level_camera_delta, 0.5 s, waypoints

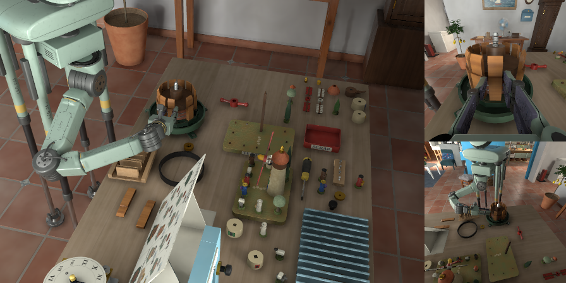R -144 1142 1459, 21 25 95, 98 1 -22, 32. Base. Camera 1251, 1 66 75, 100 -2 0

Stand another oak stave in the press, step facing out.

R487484421480503503504
